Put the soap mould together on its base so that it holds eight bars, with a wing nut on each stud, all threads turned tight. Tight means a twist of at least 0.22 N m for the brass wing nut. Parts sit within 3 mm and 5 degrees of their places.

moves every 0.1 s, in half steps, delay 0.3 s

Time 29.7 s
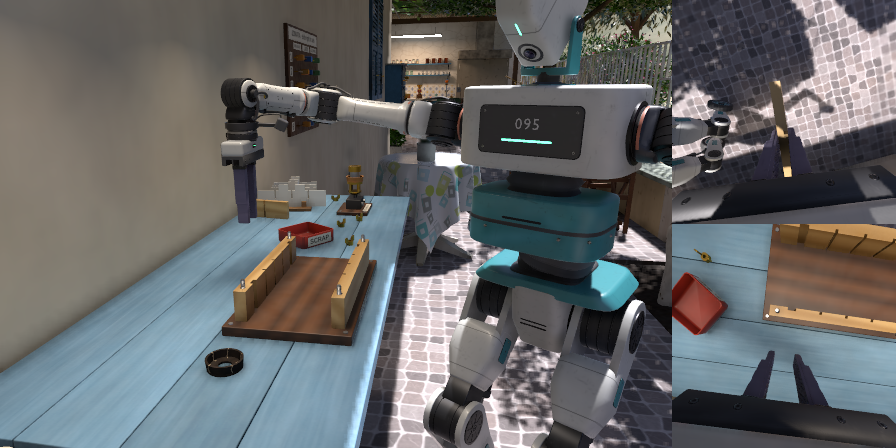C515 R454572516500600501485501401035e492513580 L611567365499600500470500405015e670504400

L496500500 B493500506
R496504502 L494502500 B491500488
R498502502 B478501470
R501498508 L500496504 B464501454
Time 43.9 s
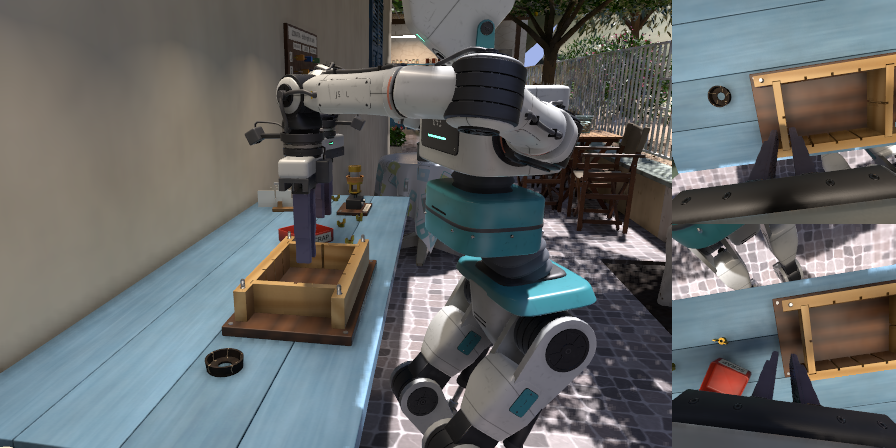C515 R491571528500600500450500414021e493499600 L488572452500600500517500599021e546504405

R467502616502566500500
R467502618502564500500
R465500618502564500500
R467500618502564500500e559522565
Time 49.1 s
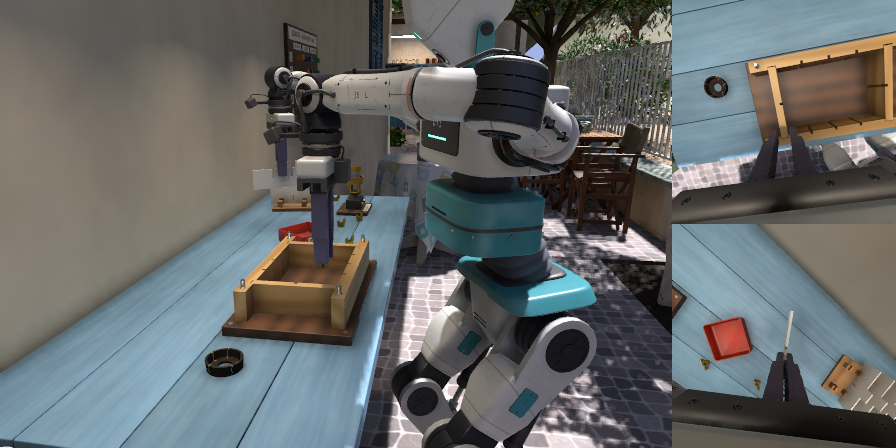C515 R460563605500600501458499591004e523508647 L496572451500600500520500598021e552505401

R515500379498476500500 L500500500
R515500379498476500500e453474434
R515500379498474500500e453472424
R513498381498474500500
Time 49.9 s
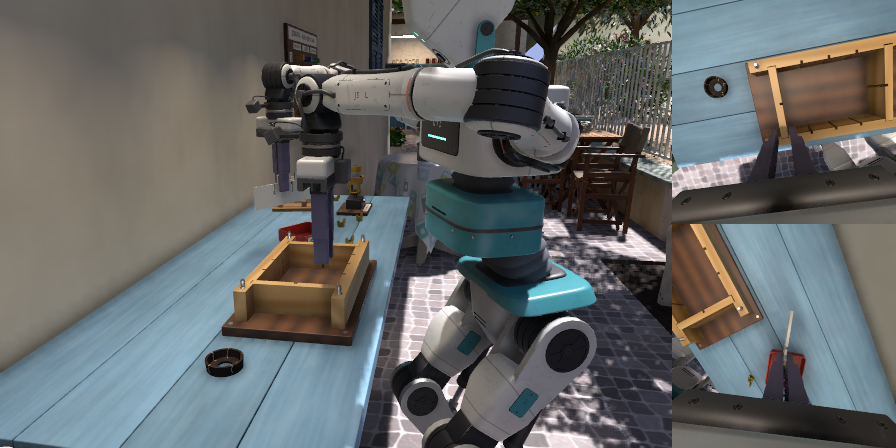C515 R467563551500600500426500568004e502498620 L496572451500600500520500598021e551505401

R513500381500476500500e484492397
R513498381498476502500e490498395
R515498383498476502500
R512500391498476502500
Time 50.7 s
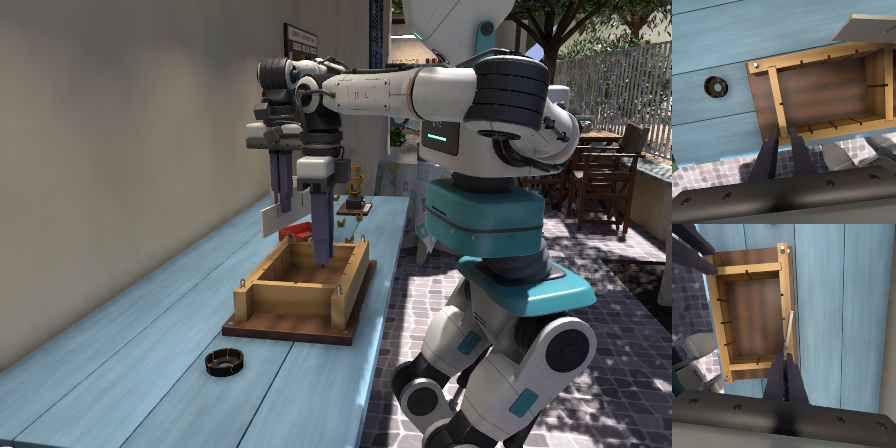C515 R474563499501600500407500536004e493497574 L496572451500600500520500598021e551505401

R498498500
hold
B499500502
B497500511
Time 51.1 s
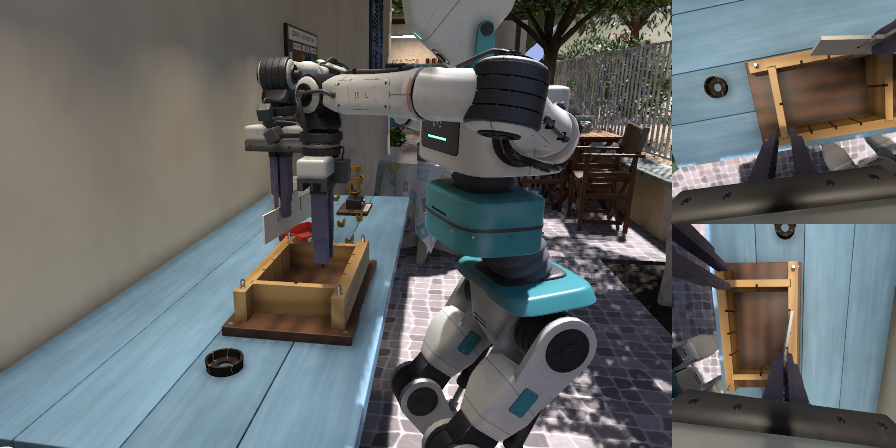C515 R474563493500600499405500532004e495498565 L496572451500600500520500598021e552505401

B493500528
R502500498 L502500498 B490500542
B489499546
B491499539
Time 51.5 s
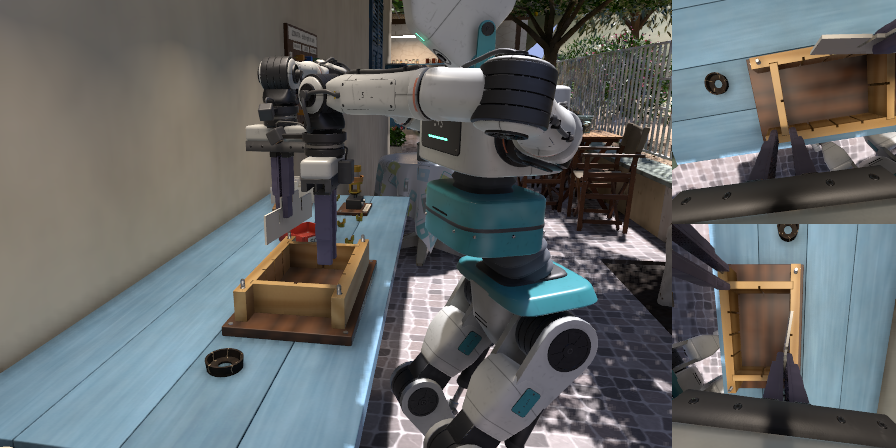C515 R476563490500600499404500529004e495498564 L498572449500600500518500598021e554505401

B495500522
hold
R498500502
L498500502
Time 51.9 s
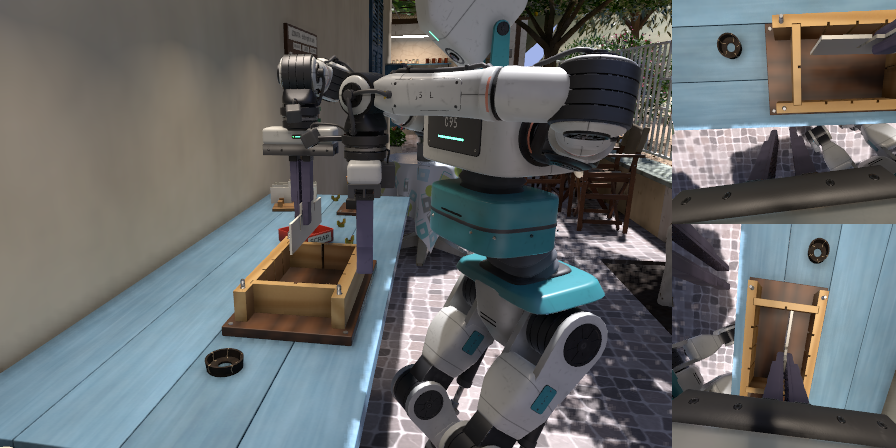C515 R485563478500600500402500518004e495498553 L512572440500600500506500600021e575505398

hold
hold
hold
R502510494
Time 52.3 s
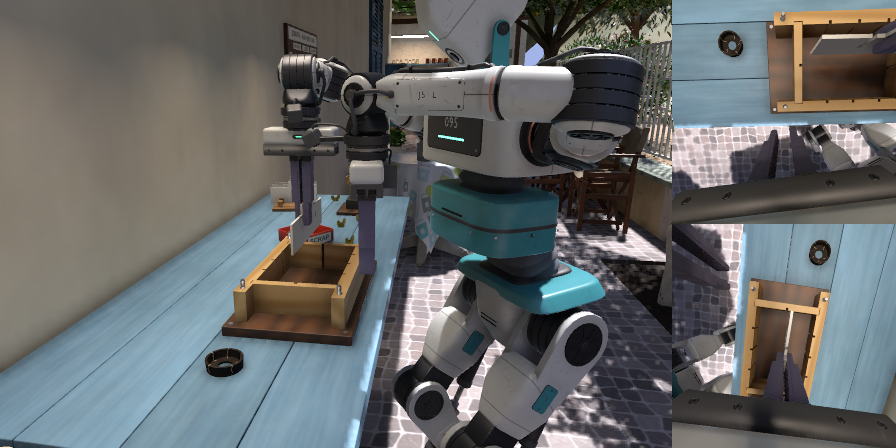C515 R486563477500600499401500517004e495498552 L513572439500600500505500600021e576505398

R503522490
R503524490
R503518490
R503512492
R500510496
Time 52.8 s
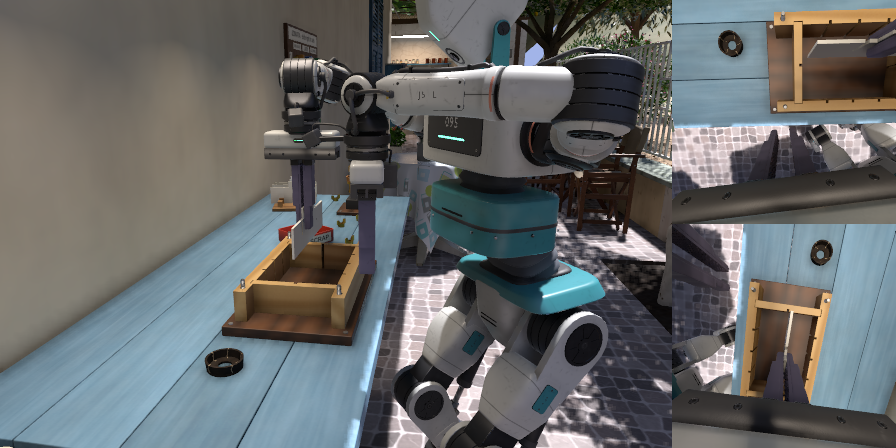C515 R486565476500600499401500517004e495499551 L513572439500600500505500600021e576505398

hold
hold
hold
hold
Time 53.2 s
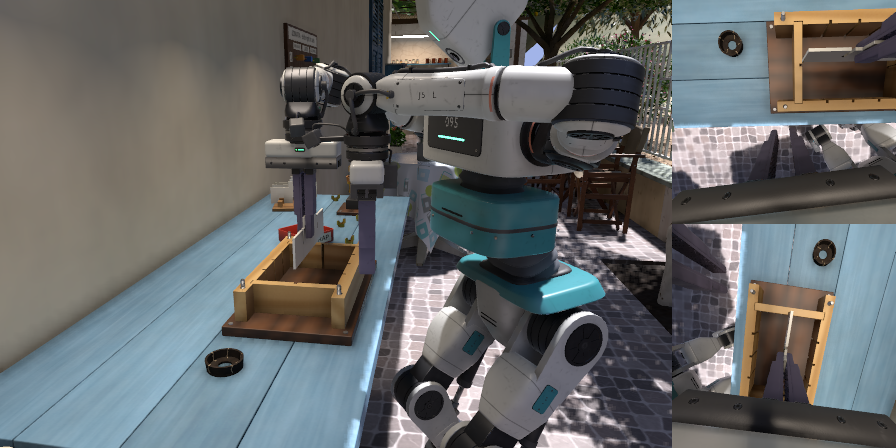C515 R487569474500600499401500517004e495501550 L513572439500600500505500600021e576505398

hold
R500508500
R502518498498500500500
R502524498
R500522500498500500500
R500520500
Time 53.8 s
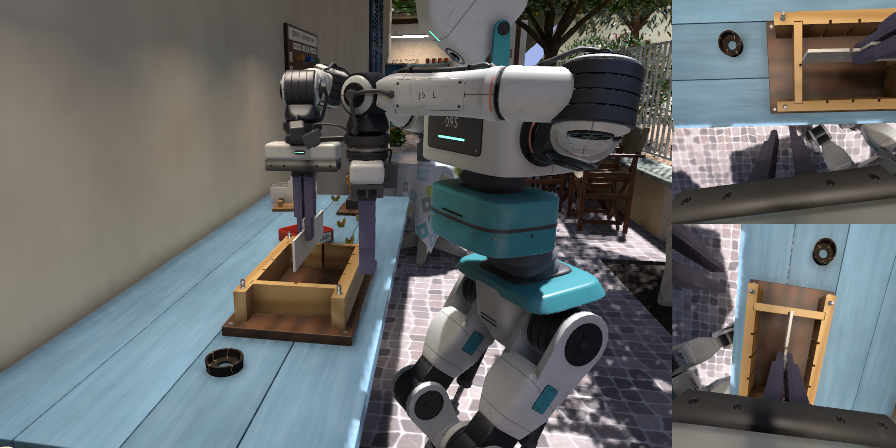C515 R487570474500600499401500517004e495501550 L513572439500600500505500600021e576505398

R500520500
R500524500
R500530500
R500536500
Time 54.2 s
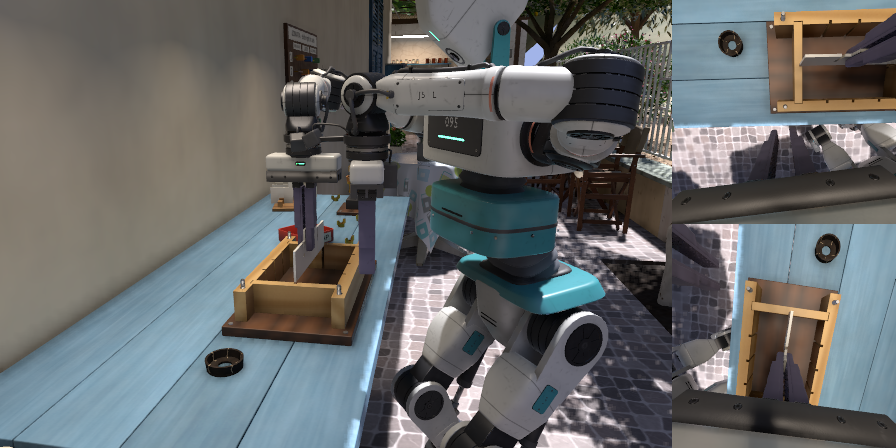C515 R487575474500600498401501517004e494503550 L513572439500600500505500600021e576505398

R500540500
R500536500
R500530500
R500522500
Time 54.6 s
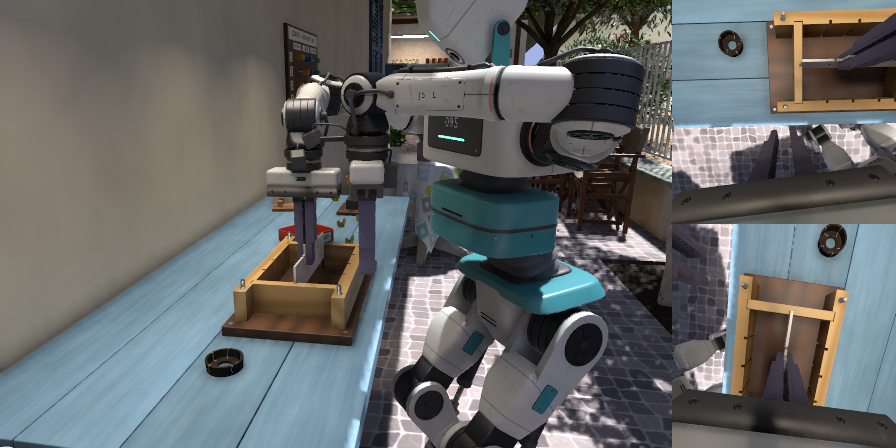C515 R487582474500600498401501517004e493507550 L513572439500600500505500600021e576505398

R500514500
R500508498
R500506498496500502500
hold
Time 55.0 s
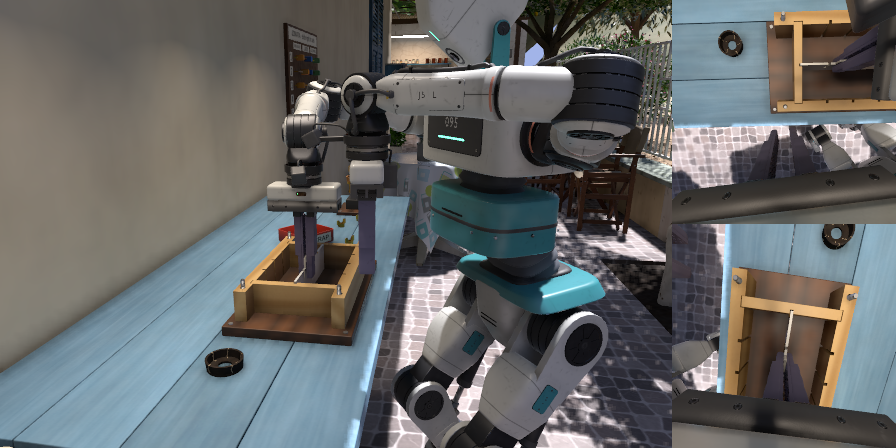C515 R487588474500600499401501517004e493510550 L513572439500600500505500600021e576505398

hold
R498504500498500500513
hold
hold
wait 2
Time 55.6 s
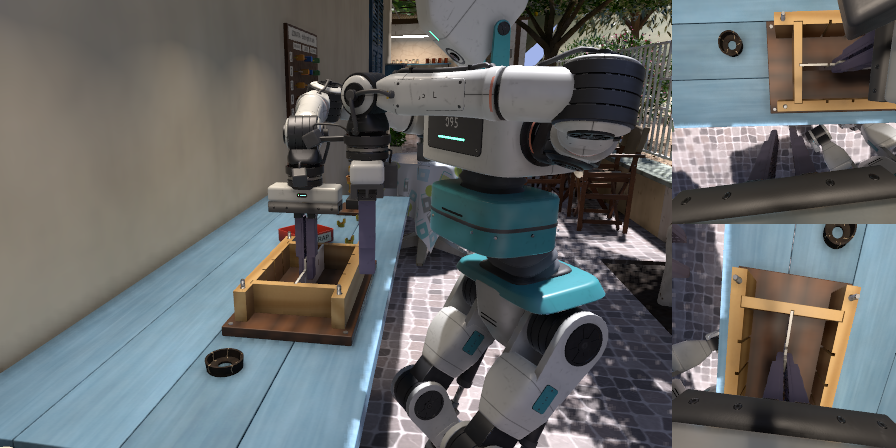C515 R487588474500600499401500517004e493510549 L513572439500600500505500600021e576505398

hold
R500496500
R500476500
R500454500
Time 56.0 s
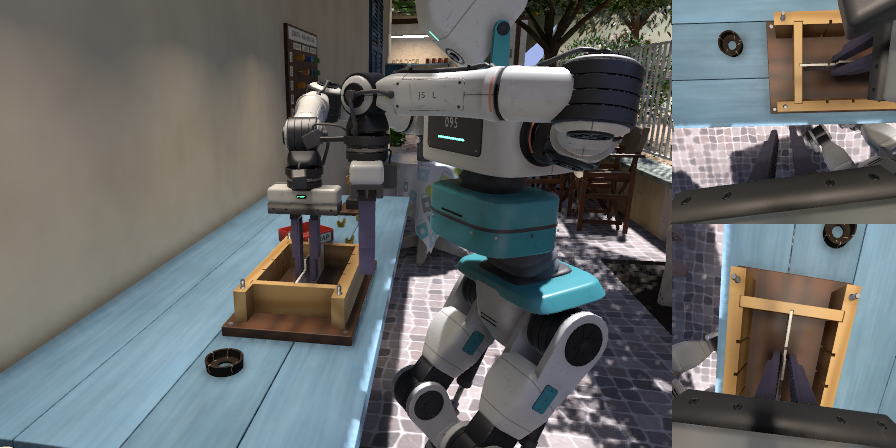C515 R487589474500600499401500517017e493511549 L513572439500600500505500600021e576505398

R499438508
R496432522500504500504
R488444549500508500500
R480466577500512498500
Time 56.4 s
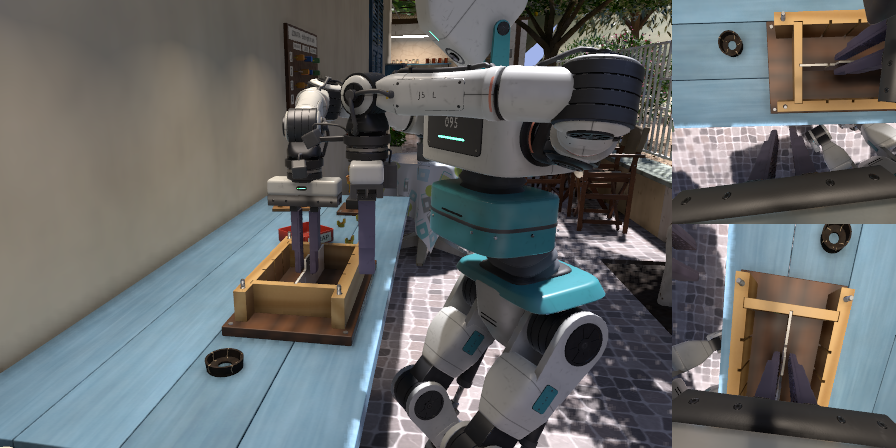C515 R487584474500600498401500517017e493508550 L513572439500600500505500600021e576505398

R475484598500516498500
R472496610502518498500e486484603
R474500614502518498500
R473500616502518498500
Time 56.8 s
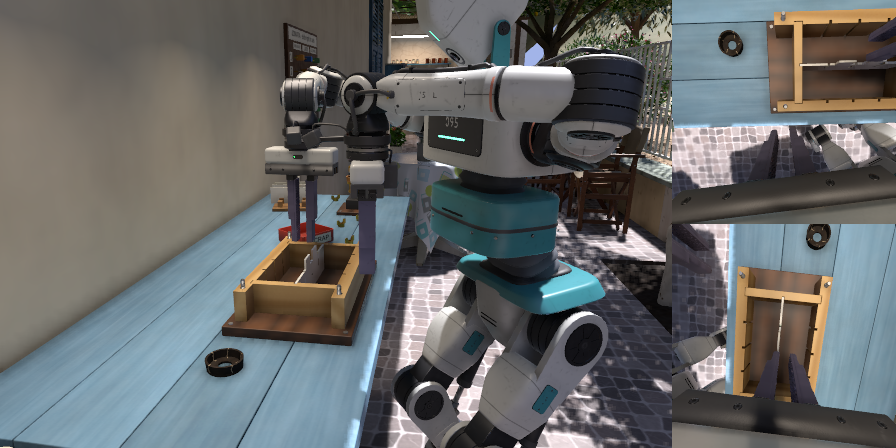C515 R485573482499600498402500521018e491501561 L513572439500600500505500600021e576505398

R471502616504518500500
R471502616504518500500
R471500616502520498500
R471500616502520498500
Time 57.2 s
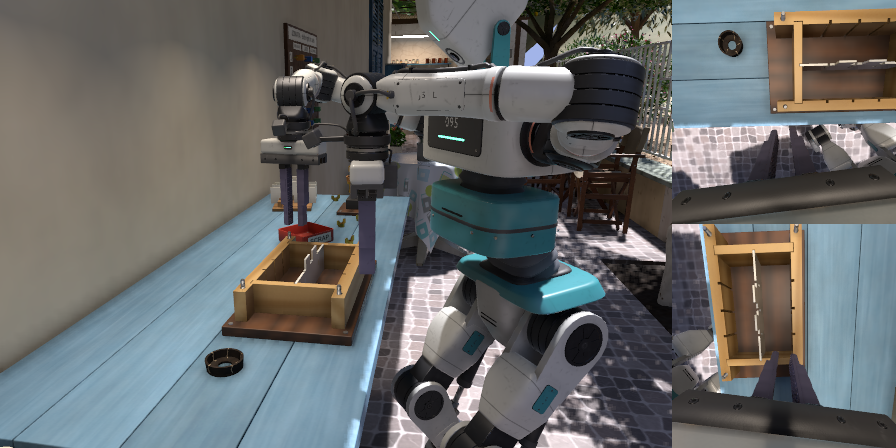C515 R478571510500600498407501536021e489499586 L513572439500600500505500600021e576505398

R471500616502518500500e533510591
R472500614502518500500e538510583
R472500614502518500500e542520581
R471500616502518500500e545524575
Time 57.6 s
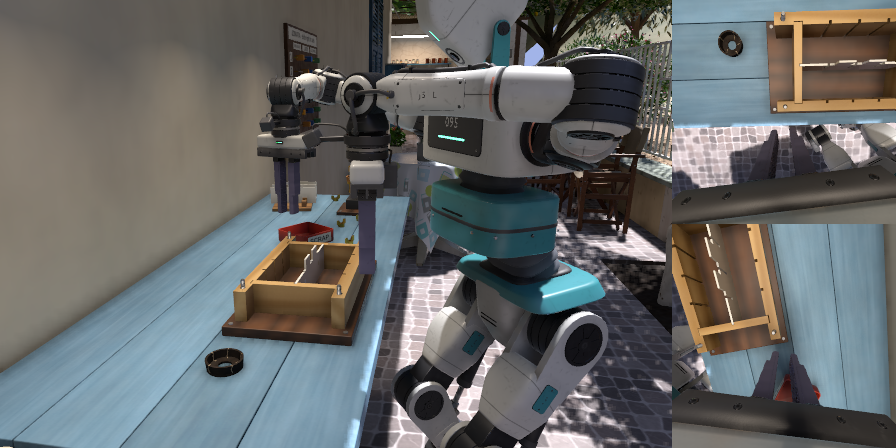C515 R472572536500600499413501549021e493502609 L513572439500600500505500600021e576505398

R471500616502518498500e545520566
R472500614502520498500
R472500614502520500500
R472500614502518500500
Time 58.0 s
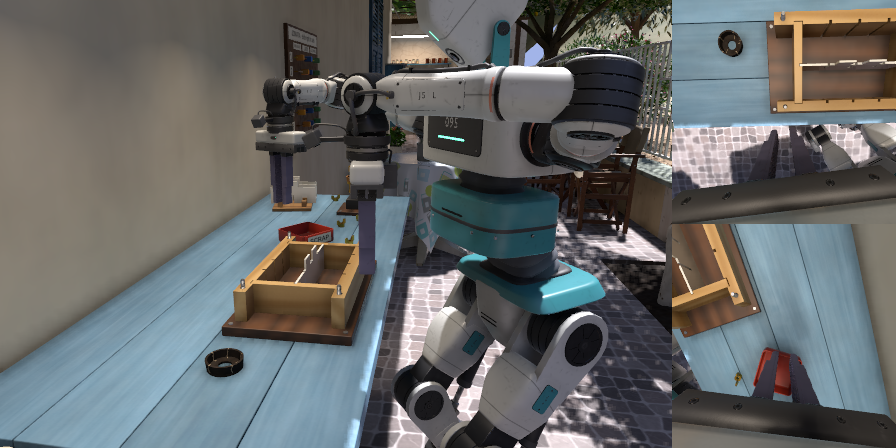C515 R465571562500600499421500561021e503506628 L513572439500600500505500600021e576505398

R471500616502518500500
R471500616502518500500
R472500614502518502500
R472500614502518502500
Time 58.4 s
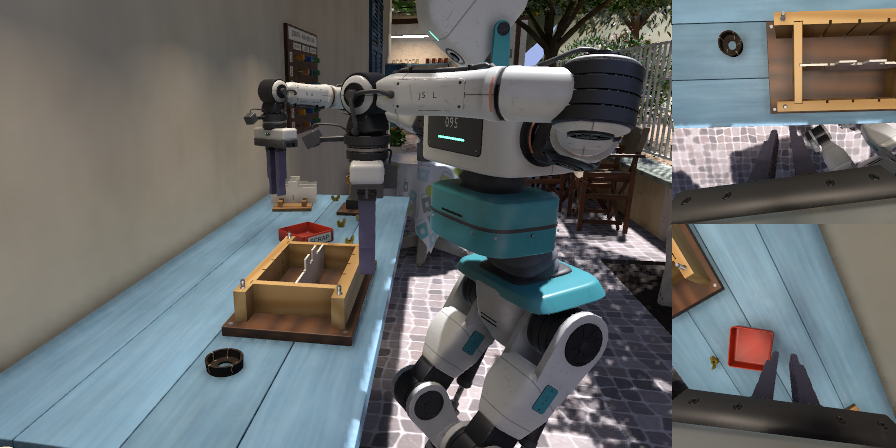C515 R459571587500600499431501572021e513512640 L513572439500600500505500600021e576505398

R472500612502518500500
R474500604502518500500
R478500585502514500500
R483500563502510500500e500490498
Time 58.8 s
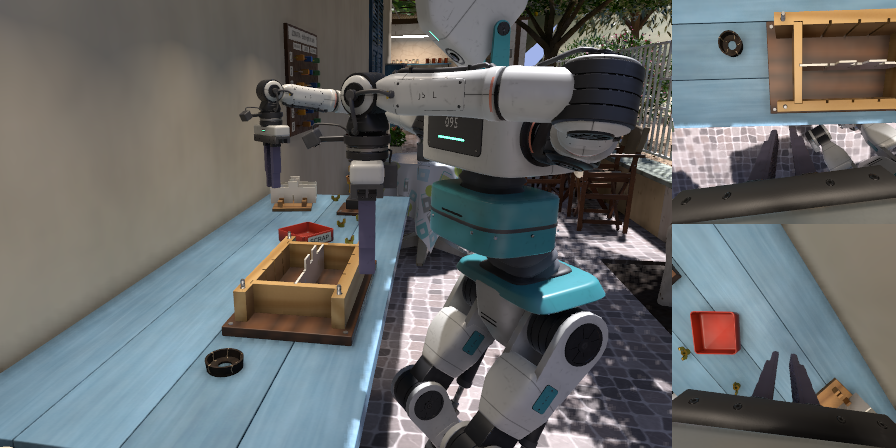C515 R452571613500600499442501581021e520517646 L513572439500600500505500600021e576505398

R490500533e498492498
hold
hold
hold
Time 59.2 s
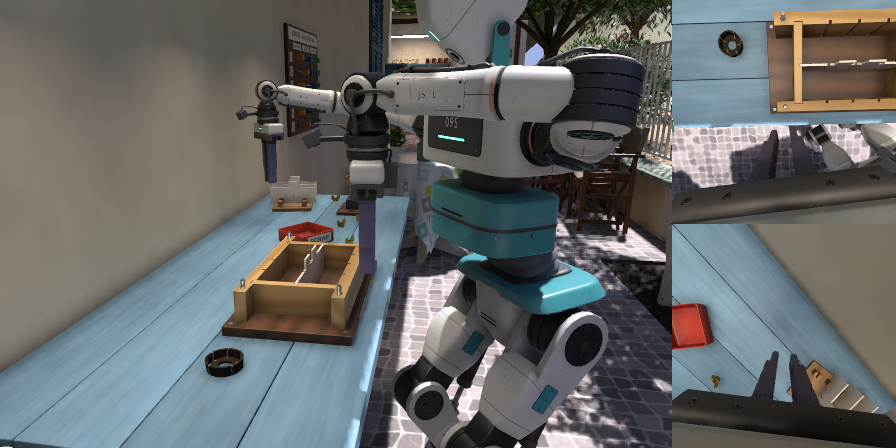C515 R448572633501600499451501587021e520516646 L513572439500600500505500600021e576505398

B500500499
B503500489
B508500472
R500502502 L498500502 B511500459
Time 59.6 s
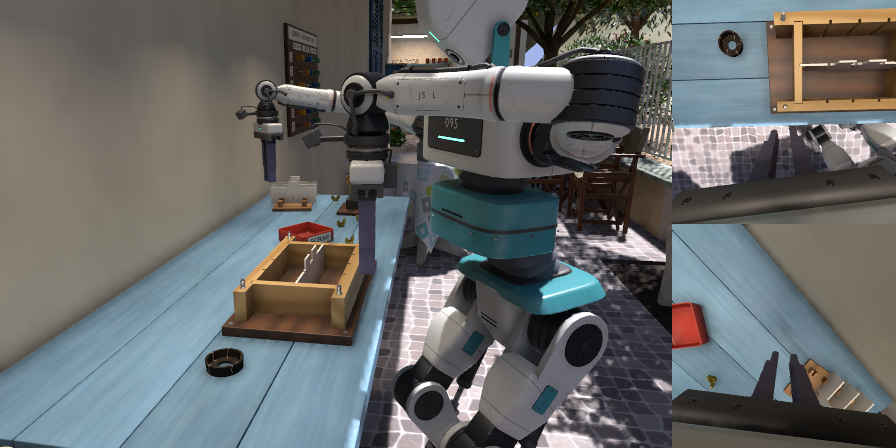C515 R447572634500600500451500587021e520516646 L513572439500600500505500600021e576505398

R500502502498502500500 B512499458
R502500502 B509499468
R500500500500500500500 B504500486
R500498496 L502500498
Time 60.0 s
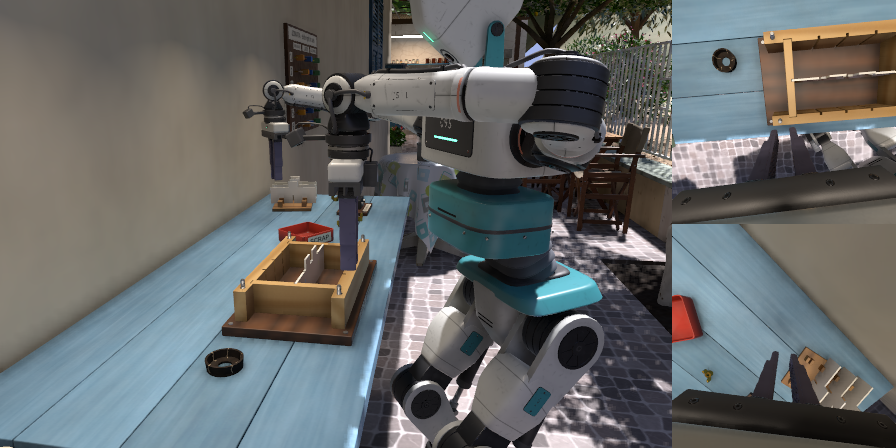C515 R453572644500600500458500591021e527516650 L504572445500600500513500599021e564505399

hold
R500500500
hold
hold
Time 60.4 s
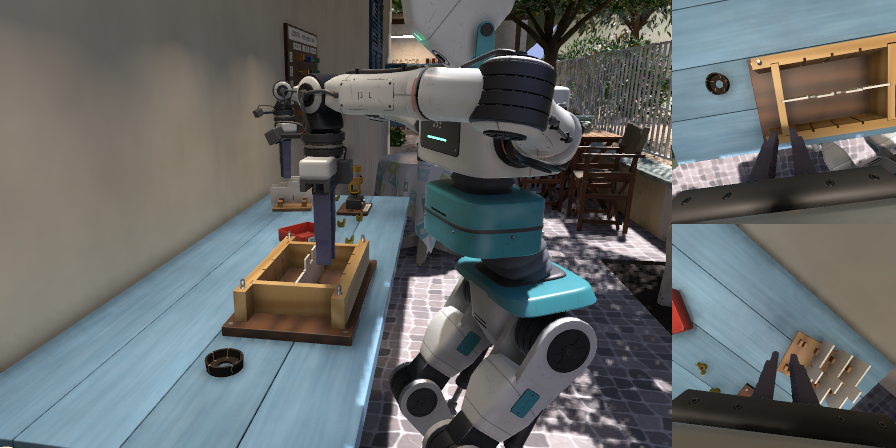C515 R458572651500600499464500593021e532517654 L497572450500600500518500598021e553505401

hold
R498500522500510500500 L487500485500482500500
R497500546500520500500 L472500466500462500500
R493502568500530500500 L460500449500444500500
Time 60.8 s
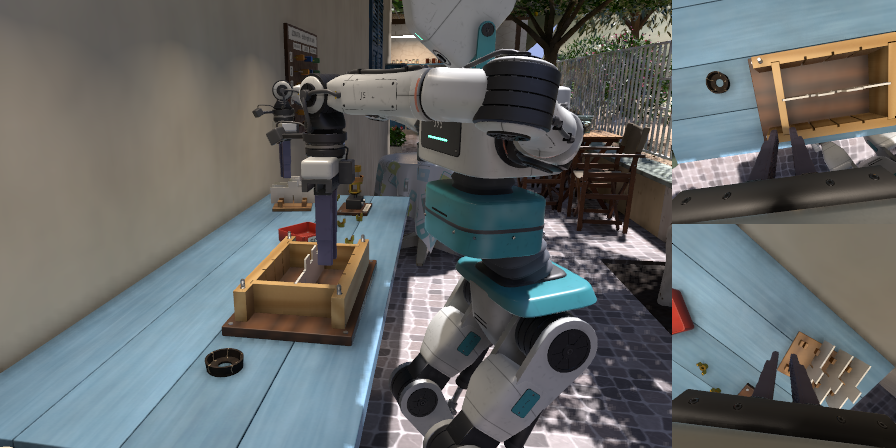C515 R457571651500600500464500593021e532517653 L497572449500600500518500598021e554505400

R492502580500536500500 L452500440500434500500
R494508576500534500500 L458500449500440500500
R495516562502528500500 L469500462498456500500e494494506
R495516538502516500500 L484500479498476500500
